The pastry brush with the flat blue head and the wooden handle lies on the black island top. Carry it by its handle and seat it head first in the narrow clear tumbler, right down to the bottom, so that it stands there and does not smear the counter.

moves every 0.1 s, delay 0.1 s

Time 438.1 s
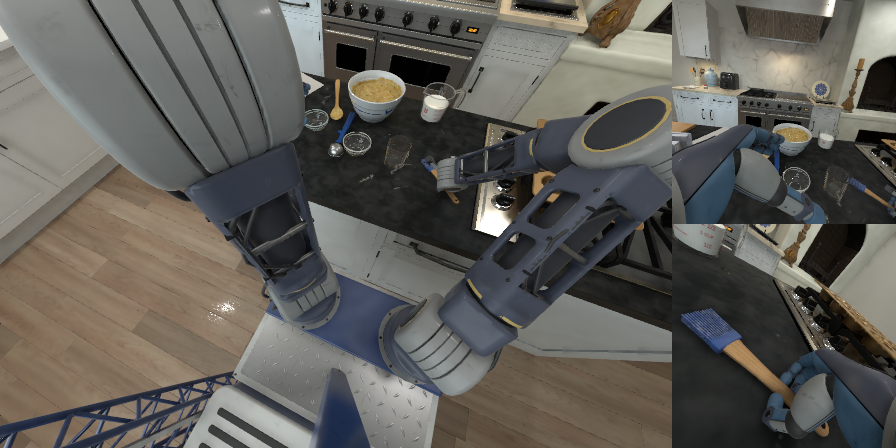C561 R593653367492597523593499537007t515524590i515551592m505536563r492534555e588544298 L480575367584554506501510401081t513510603i518411604m503411605r489410602e478515279

Rt500504499i501496498m500501499r500500499
Rt500509497i501492495m500500497r500500497
Rt501511496i502490494
Rm500500497r500500498
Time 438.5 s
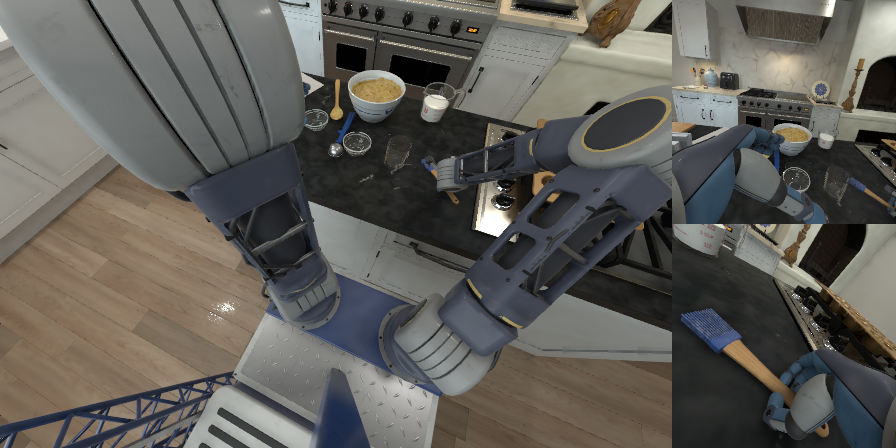C561 R593653367492597523593499537006t515525590i516550591m505537561r492534554e588544298 L480575367584554506501510401081t513510603i518411604m503411605r489410602e478515279

Rt501511496i502489495m500500497r500500498
Rr500500498
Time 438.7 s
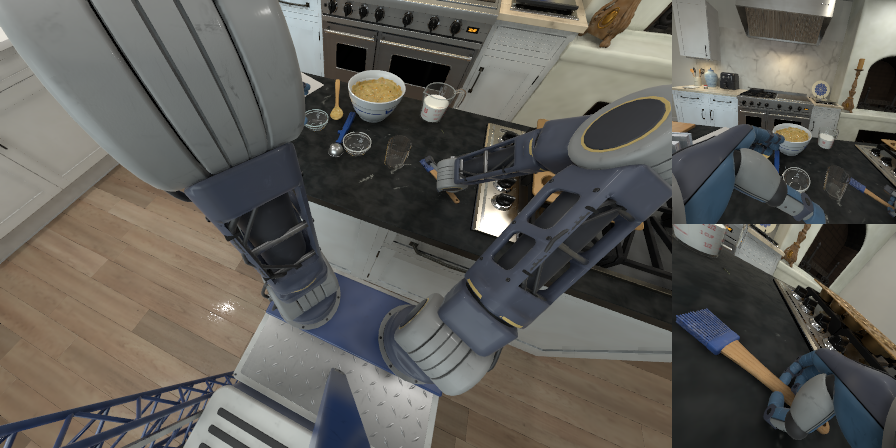C561 R593653367492597523593499537005t515526589i516549591m505536560r492534552e588544298 L480575367584554506501510401081t513510603i518411604m503411605r489410602e478515279

Rm501500497r500500498
R501500499500500499500r500500498
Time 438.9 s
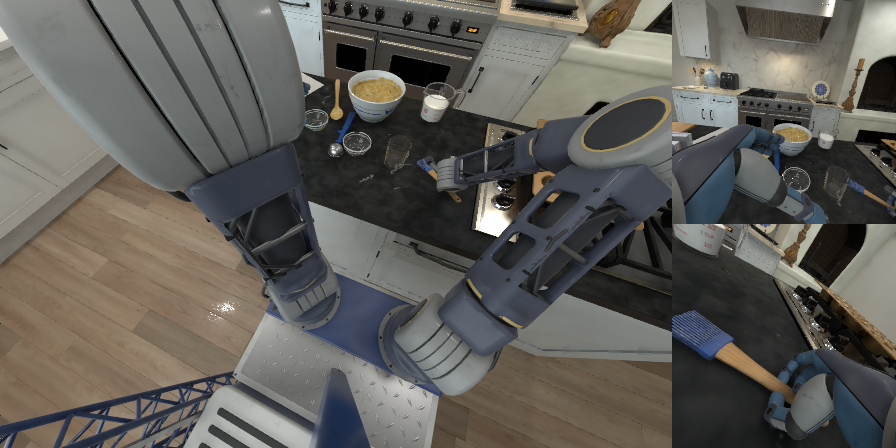C561 R593653367492597523593499537004t515526589i519549591m505536558r492534551e588544298 L480575367584554506501510401081t513510603i518411604m503411605r489410602e478515279

R502497500499498498500
R503493501499497497500m500500498r500501498
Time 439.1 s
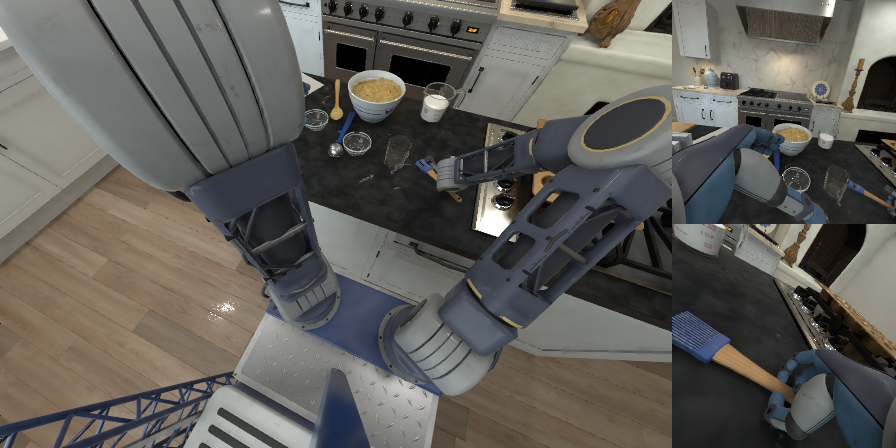C561 R593653367493597523593498537004t515526590i520549592m506536556r492534550e588544298 L480575367584554506501510401081t513510603i518411604m503411605r489410602e478515279

R504488502498496496500t502509496i497491495
R505484502497494495500t503506498i497494497m500501498
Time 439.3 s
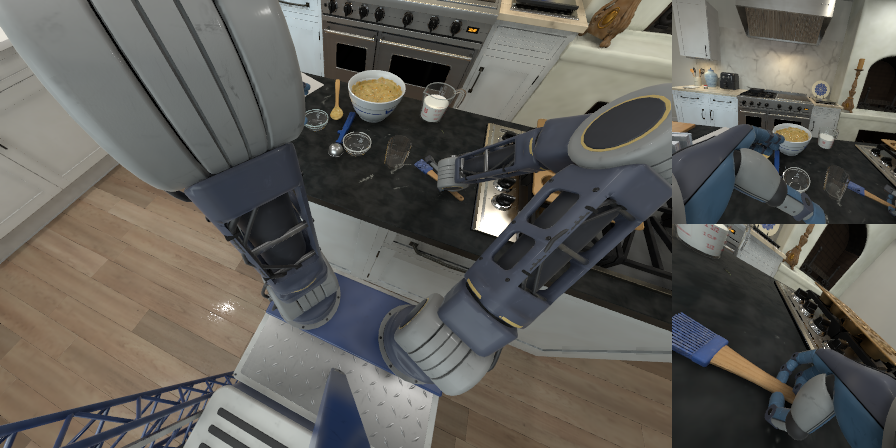C561 R593652368494597522592497539004t514526590i520549592m506536555r492534549e587543298 L480575367584554506501510401081t513510603i518411604m503411605r489410602e478515279

R506479504497492494500t503504498i498495497r500501499
R506476505496491492500m500501499
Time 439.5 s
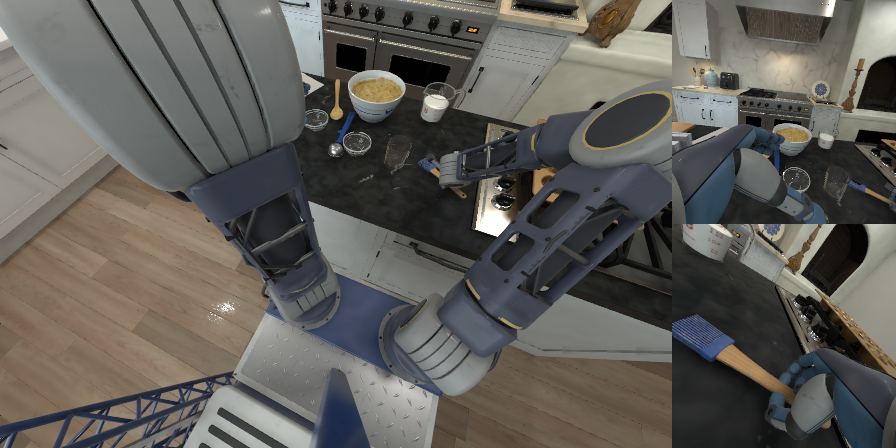C561 R595648368497598519590494543005t515526590i515550592m506537554r492535548e586541297 L480575367584554506501510401081t513510603i518411604m503411605r489410602e478515279

R507472506495490491500i501495497r500501499
R508469508495489490500t500505498
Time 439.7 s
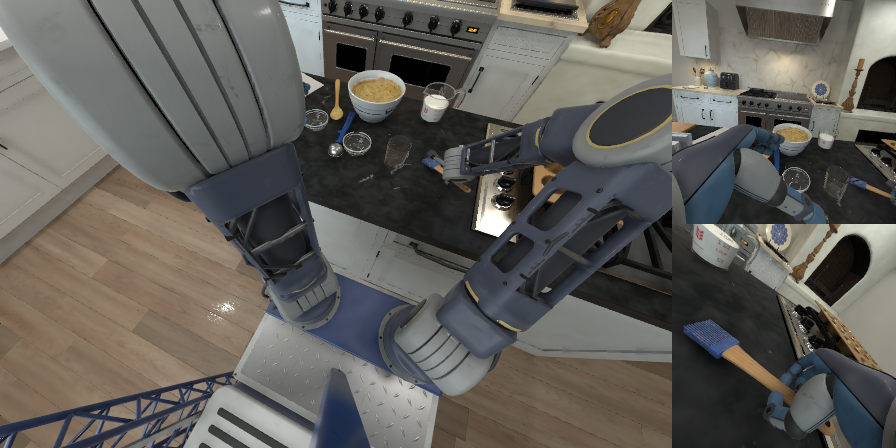C561 R596643369502599516586490550005t516526590i515550592m506538553r491535547e583538295 L480575367584554506501510401081t513510603i518411604m503411605r489410602e478515279

R507467509494488489500
R506465510494487489500
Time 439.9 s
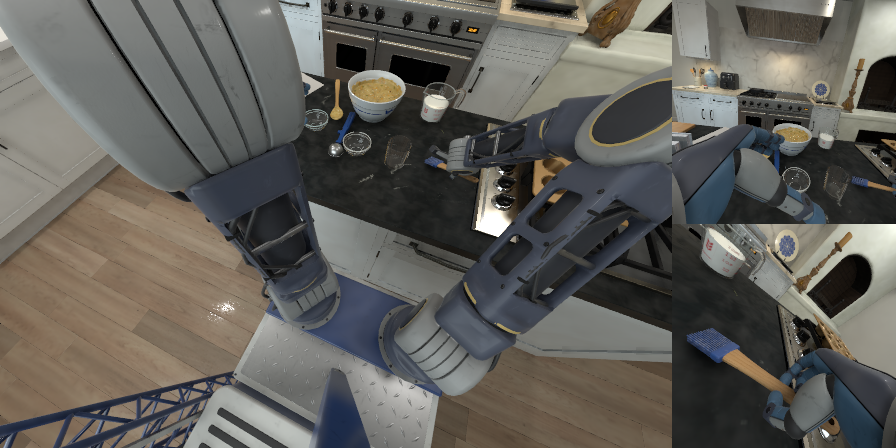C561 R598637371508599513581486557006t516526590i515550592m506538553r491536547e580535293 L480575367584554506501510401081t513510603i518411604m503411605r489410602e478515279

R505465511494487489500e491490491
R503466511494487488500e492492492
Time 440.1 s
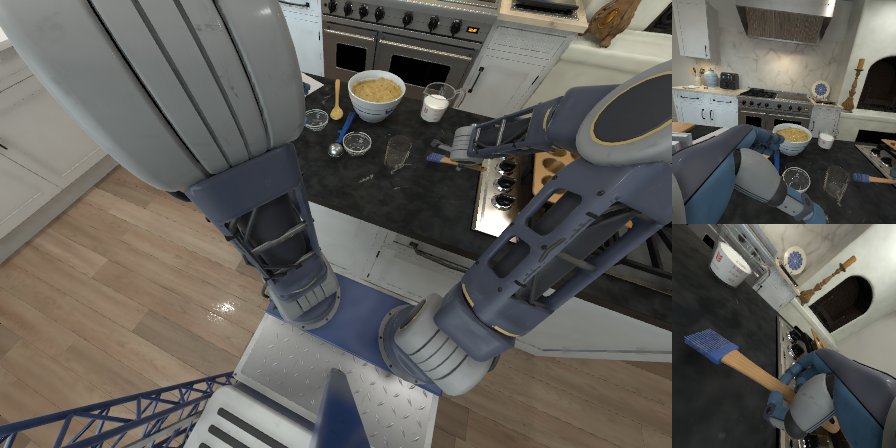C561 R600629374515598509573483566006t516526590i515550592m506538553r491536547e577532291 L480575367584554506501510401081t513510603i518411604m503411605r489410602e478515279

R500466511494487488500
R497466512494487489500
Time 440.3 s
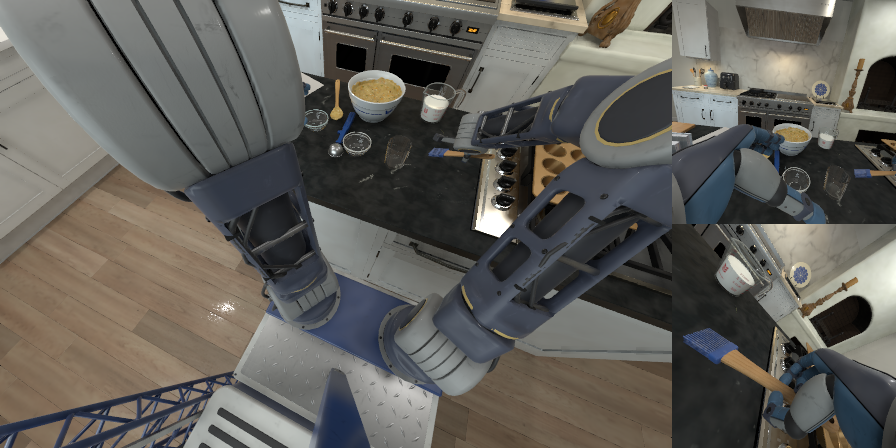C561 R601622376524597506565480574006t516526590i515550592m506538553r491536547e575530289 L480575367584554506501510401081t513510603i518411604m503411605r489410602e478515279

R494467512494487489500
R490469512494487488500
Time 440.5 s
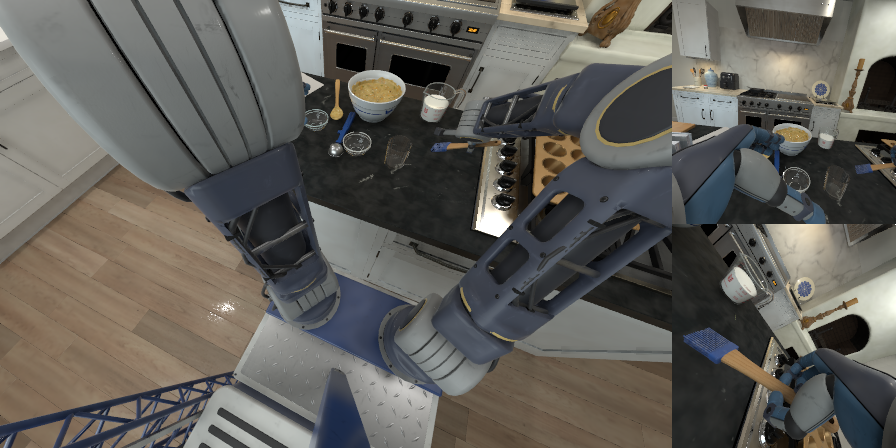C561 R601614379531595504555478581006t516526590i515550592m506538553r491536547e573529287 L480575367584554506501510401081t513510603i518411604m503411605r489410602e478515279

R487471512494487488500
R483474511494487489500
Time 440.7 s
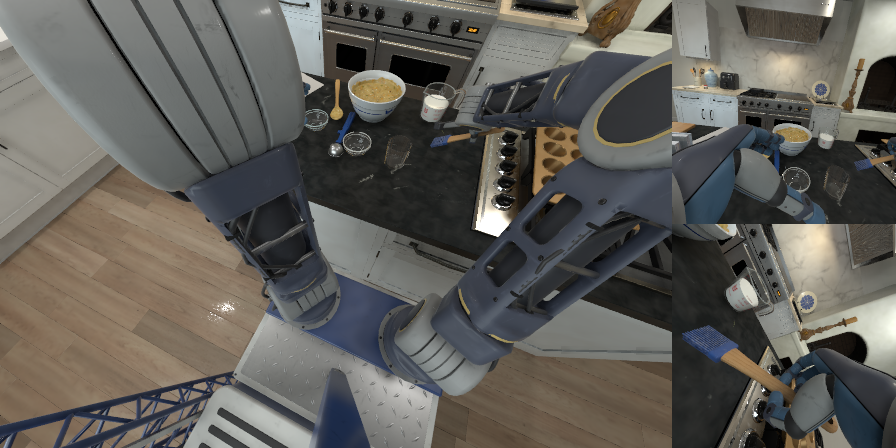C561 R599607382539592504545478587006t516526590i515550592m506538553r491536547e570527286 L480575367584554506501510401081t513510603i518411604m503411605r489410602e478515279

R479476511494487489500
R476480511494487489500
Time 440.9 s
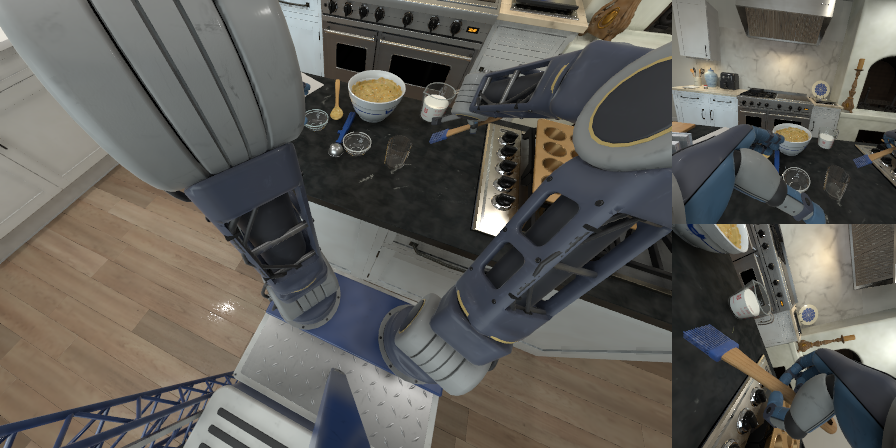C561 R596602385547588503534479592006t516526590i515550592m506538553r491536547e568526286 L480575367584554506501510401081t513510603i518411604m503411605r489410602e478515279

R474484511494487489500
R473487511494487488500
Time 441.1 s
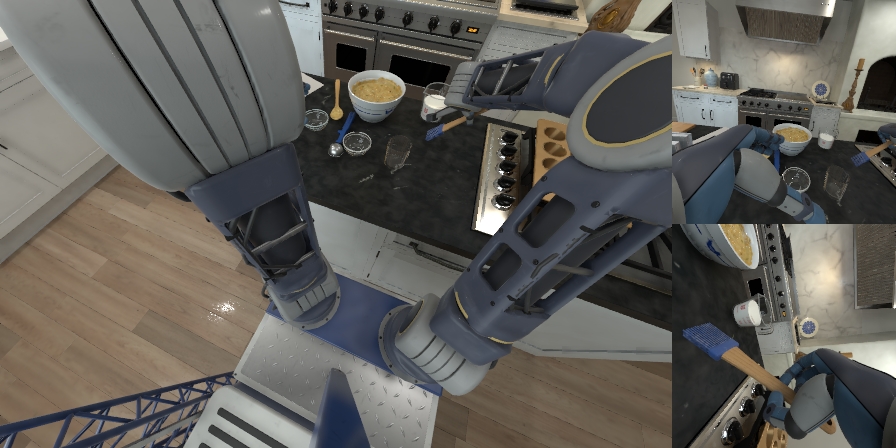C561 R591597387554584504522481596006t516526590i515550592m506538553r491536547e566526286 L480575367584554506501510401081t513510603i518411604m503411605r489410602e478515279

R471489510494487488500
R470492509494488489500
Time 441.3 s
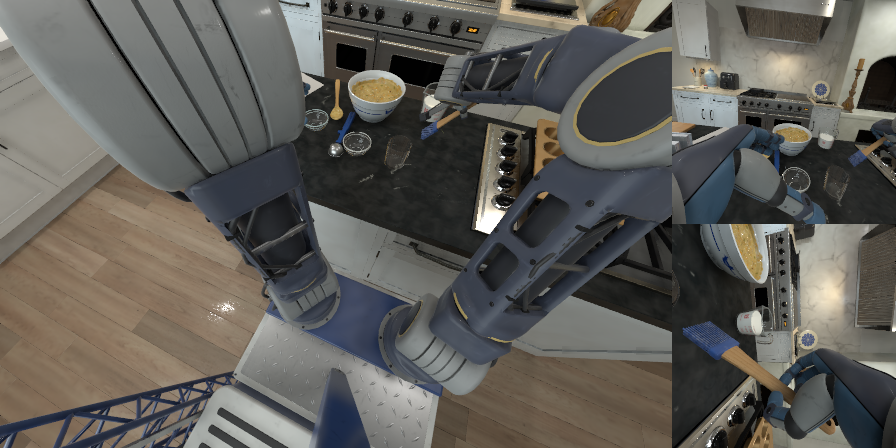C561 R587595389559581506514483598006t516526590i515550592m506538553r491536547e564526287 L480575367584554506501510401081t513510603i518411604m503411605r489410602e478515279

R471495509495489490500e497503508
R474497508495489491500
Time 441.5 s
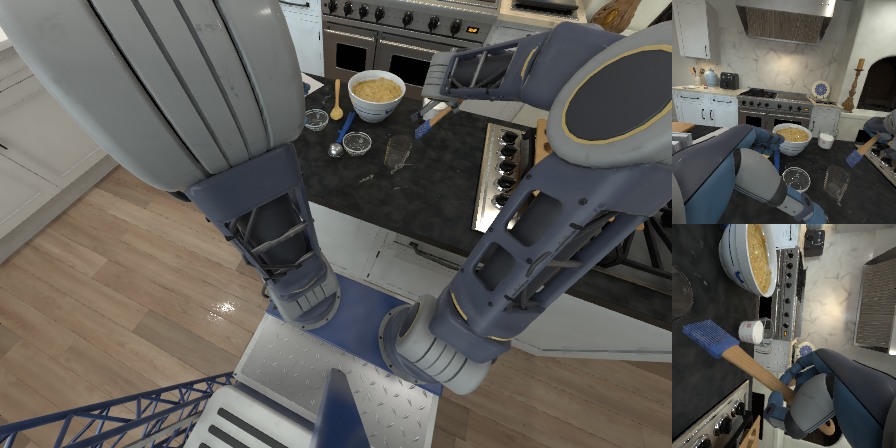C561 R579592392567574509500488599006t516526590i515550592m506538553r491536547e562526289 L480575367584554506501510401081t513510603i518411604m503411605r489410602e478515279

R478498506495491492500
R480498505496492493500
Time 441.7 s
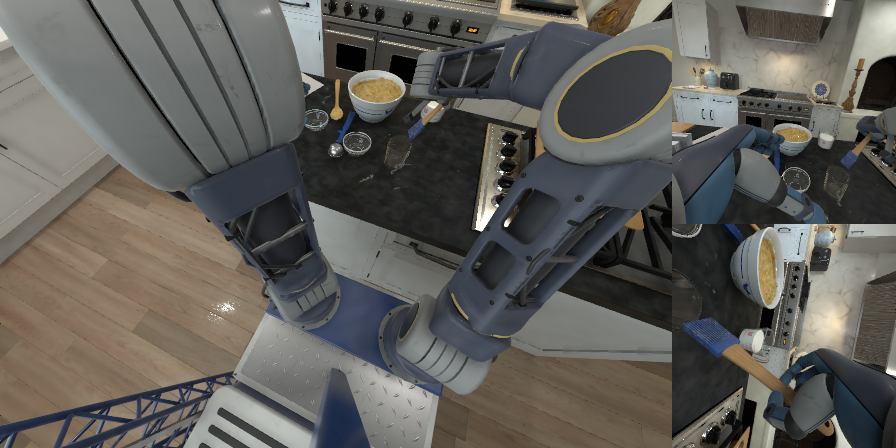C561 R573592395571569512491492599006t516526590i515550592m506538553r491536547e562527291 L480575367584554506501510401081t513510603i518411604m503411605r489410602e478515279

R484499503498494495500t499504498i501494497
R488499502498495496500
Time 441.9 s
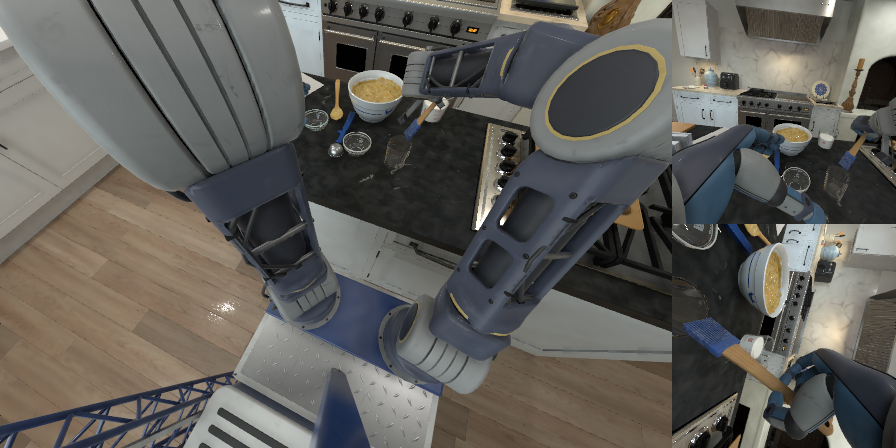C561 R569591396574566514485496599006t516526590i515550592m506538553r491536547e560527292 L480575367584554506501510401081t513510603i518411604m503411605r489410602e478515279

R492499501
R495499500499499499500
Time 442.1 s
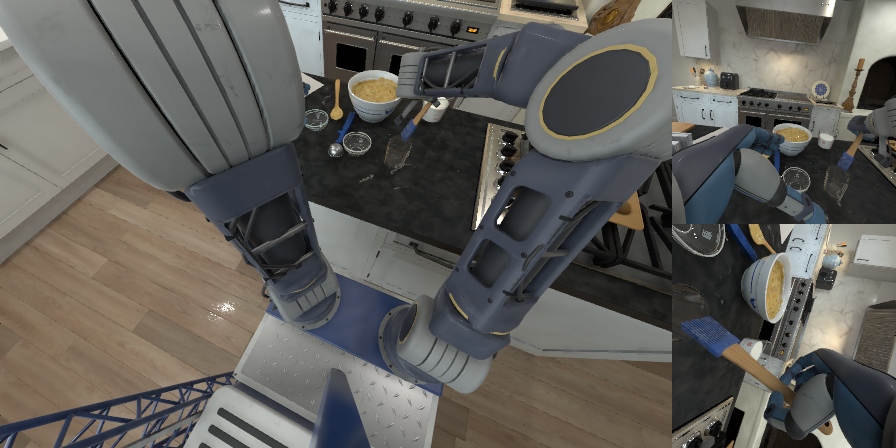C561 R566591397576563516481498598005t515526590i515550592m506538553r491536547e560528293 L480575367584554506501510401081t513510603i518411604m503411605r489410602e478515279

R498499499500499499500
hold
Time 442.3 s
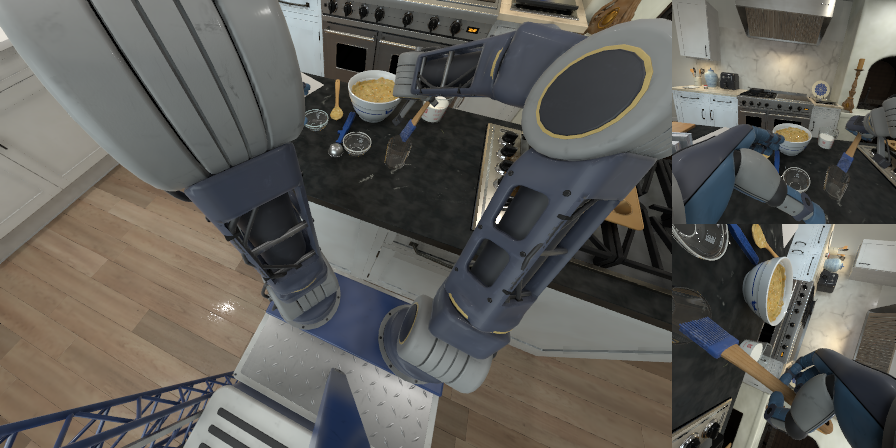C561 R565591397576563516480499598005t515526590i515550592m506538553r491536547e559528293 L480575367584554506501510401081t513510603i518411604m503411605r489410602e478515279

hold
R500507500
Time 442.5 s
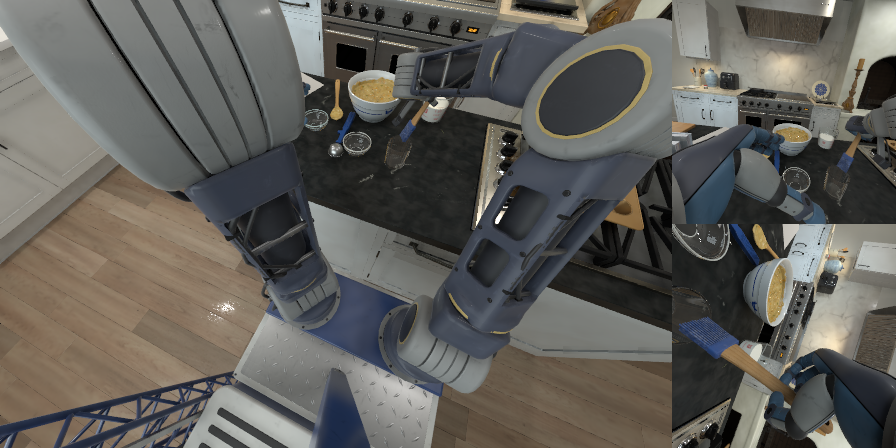C561 R565591397576562517479499598005t515526590i515550592m506538553r491536547e559528293 L480575367584554506501510401081t513510603i518411604m503411605r489410602e478515279

R499515501500499500500
R499522501500499499500
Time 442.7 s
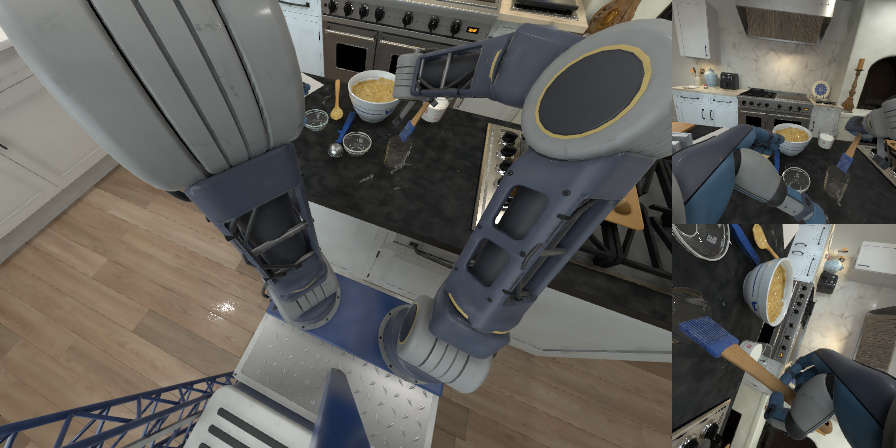C561 R565593397576563517479499598005t515526590i515550592m506538553r491536547e559528294 L480575367584554506501510401081t513510603i518411604m503411605r489410602e478515279

R499527501500499498500
R499530501500498499500
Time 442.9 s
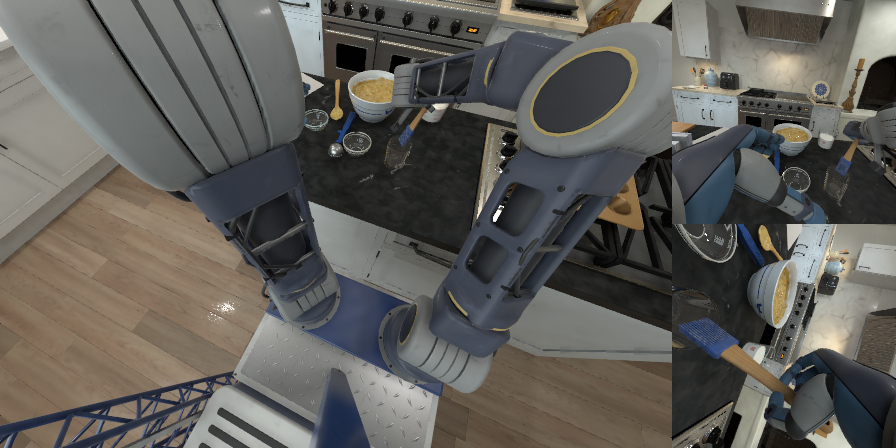C561 R565598398577562517479500598005t515526590i515550592m506538553r491536547e560530296 L480575367584554506501510401081t513510603i518411604m503411605r489410602e478515279

R500530501500498499500
R500526501
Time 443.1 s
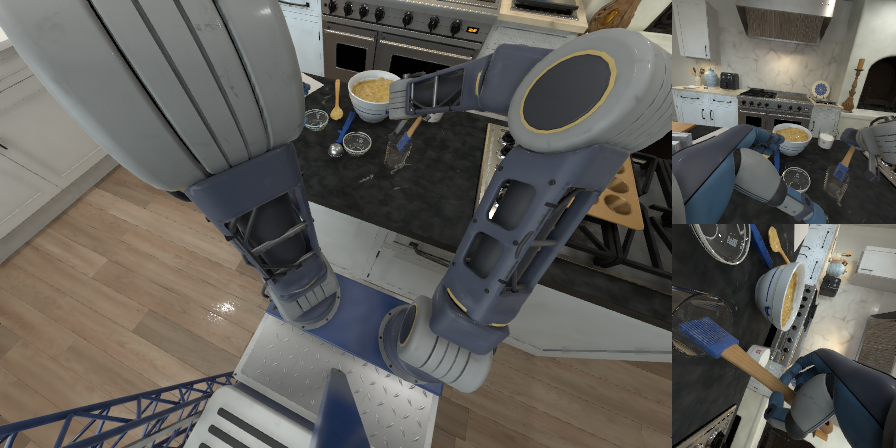C561 R564605398577561518477500597005t515526590i515550592m506538553r491536547e561532299 L480575367584554506501510401081t513510603i518411604m503411605r489410602e478515279

R500522500
R501516500
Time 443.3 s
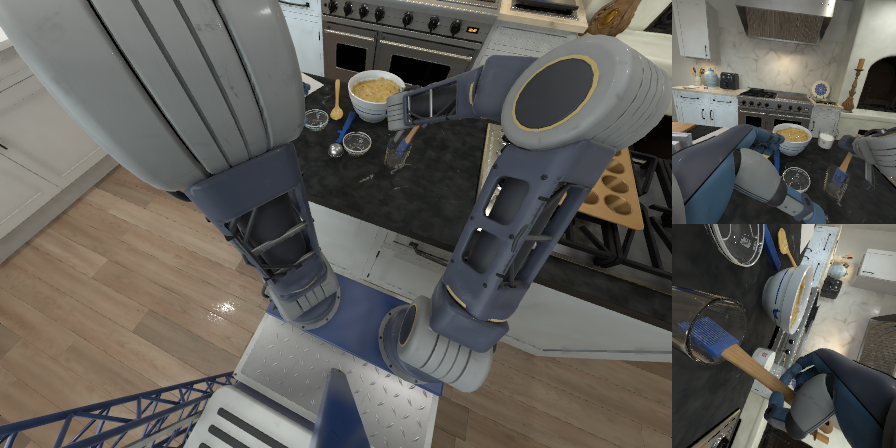C561 R564611399577561519476500597005t515526590i515550592m506538553r491536547e561534303 L480575367584554506501510401081t513510603i518411604m503411605r489410602e478515279

R501510500
R500506499
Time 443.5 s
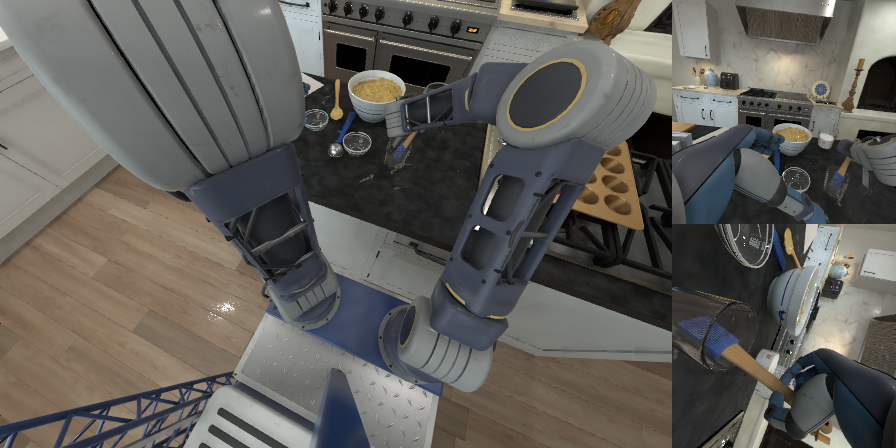C561 R565615399577561519476500597005t515526590i515550592m506538553r491536547e562536305 L480575367584554506501510401081t513510603i518411604m503411605r489410602e478515279

hold
R500500499
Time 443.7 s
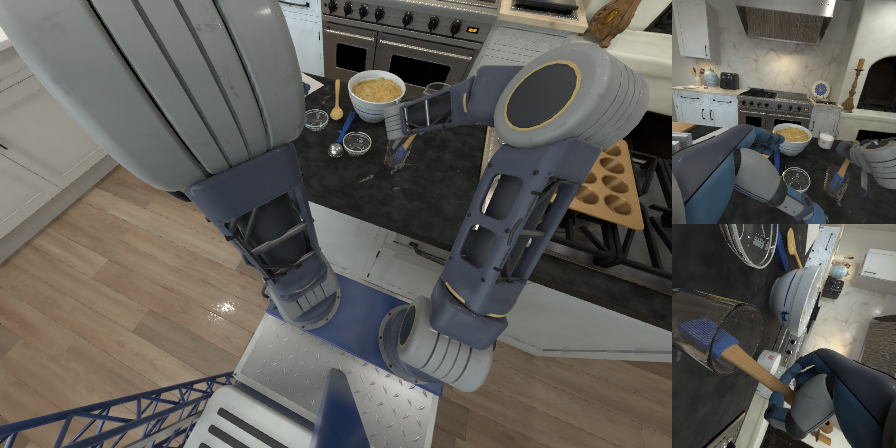C561 R565616399577561519476500597005t515526590i515550592m506538553r491536547e562537306 L480575367584554506501510401081t513510603i518411604m503411605r489410602e478515279

hold
hold
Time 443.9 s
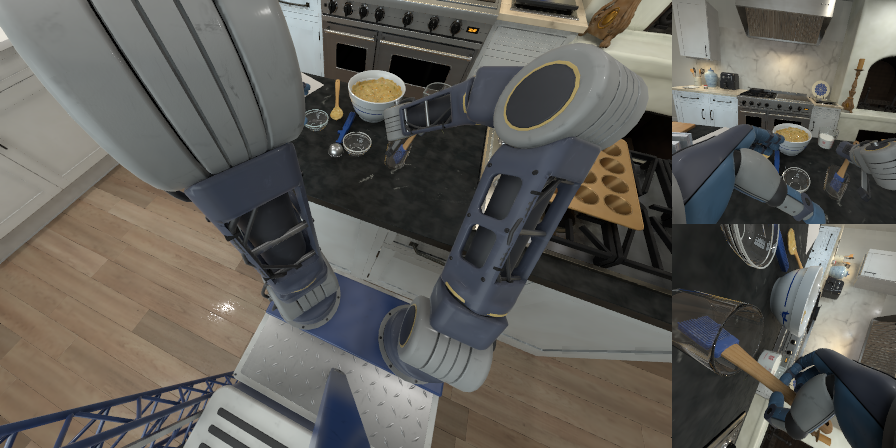C561 R565617399577561519476500597005t515526590i515550592m506538553r491536547e562537306 L480575367584554506501510401081t513510603i518411604m503411605r489410602e478515279

Rt501503499i501495498
Rt500501500i500498500
Rt500499500i500501500
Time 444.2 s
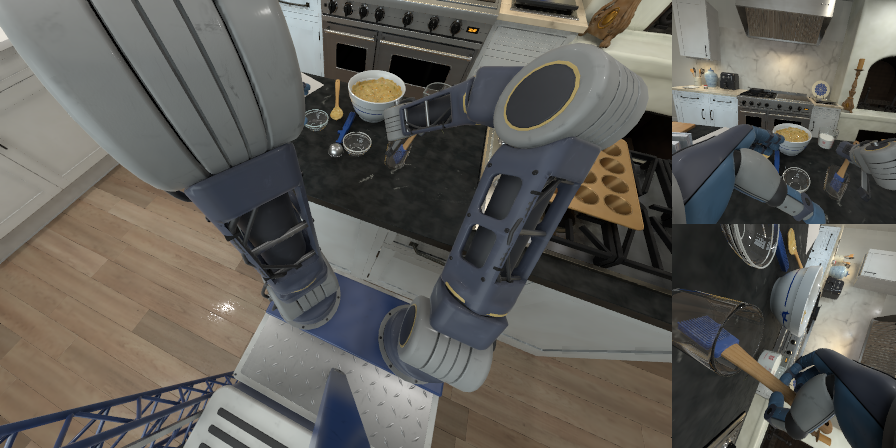C561 R565617399577561519476500597006t515526590i515550592m506538553r491536547e562537306 L480575367584554506501510401081t513510603i518411604m503411605r489410602e478515279

Rt500496501i500503500
Rt500495500i500505499
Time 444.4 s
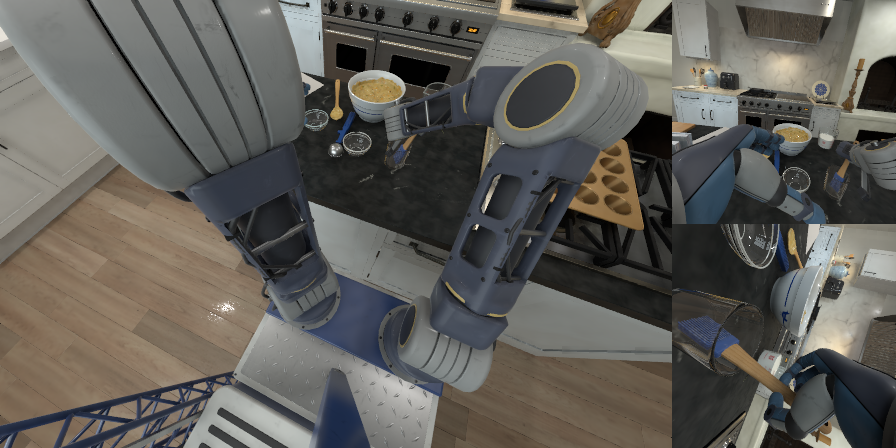C561 R565617399577561519476500597007t515525590i515551593m506538553r491536547e562537306 L480575367584554506501510401081t513510603i518411604m503411605r489410602e478515279

Rt499490500i499513499m500499504r500499504
Rt499493500i499510499m500500505
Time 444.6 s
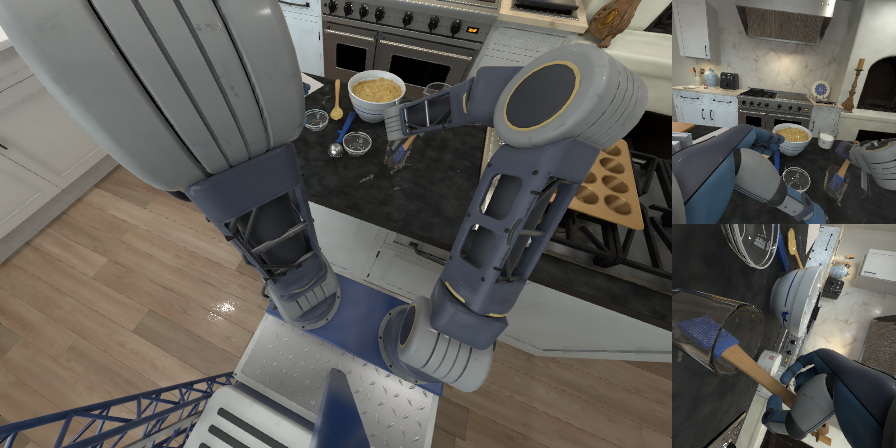C561 R565617399577561519476500597013t515521591i515555592m506538553r491536547e562537306 L480575367584554506501510401081t513510603i518411604m503411605r489410602e478515279

Ri499506500m500500505r500500505
Ri499501500m500500505r500499505
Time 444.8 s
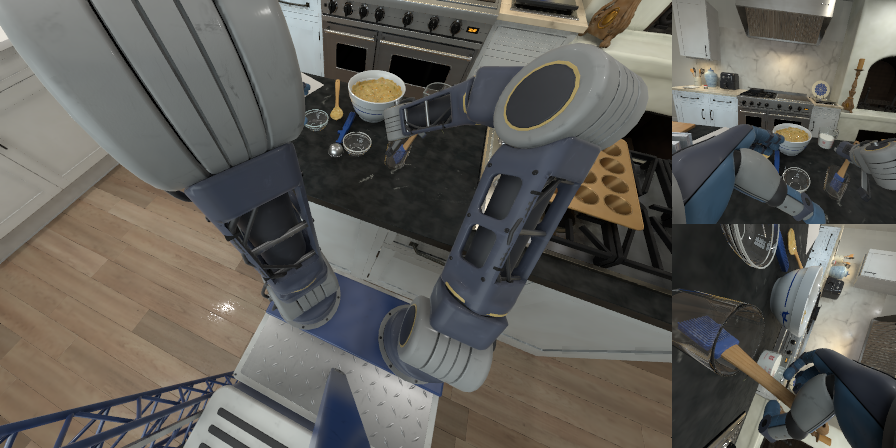C561 R565617399577561519476500597022t514515591i514563591m506537557r492535550e562537306 L480575367584554506501510401081t513510603i518411604m503411605r489410602e478515279

hold
R498498498t499496500i499506500m500499503r500499503
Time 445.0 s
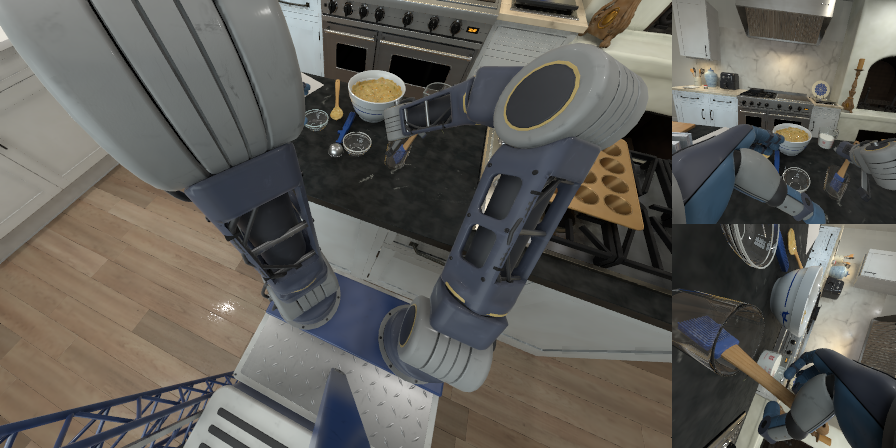C561 R565617399577561519476500597022t514515591i514563592m506537560r492534553e562537306 L480575367584554506501510401081t513510603i518411604m503411605r489410602e478515279

R492496497t499489507i499515510
R484492495t499486510i499512510
